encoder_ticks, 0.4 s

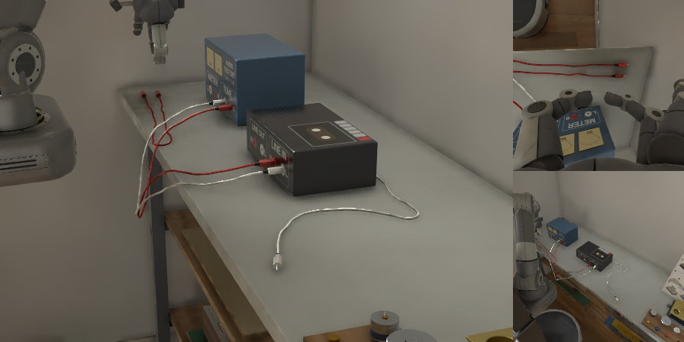R joints -37 28 15 97 -13 52 -49, 441 480 122, 3 23 -97, 11 97 23, 18, tips 0 -22 157, 30 124 157, 0 20 160, -30 124 157. Torso joints 715. Base. Camera -21 -1443 571, 32 88 -35, 94 -35 -1
1630,2362,2215,3151,1901,2644,1496,18,0,-22,157,30,124,157,0,20,160,-30,124,157,715,0,0,2048

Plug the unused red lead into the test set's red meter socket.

1675,2478,2309,3021,1799,2760,1025,18,0,-22,158,30,124,157,0,19,160,-30,125,157,716,0,0,2048
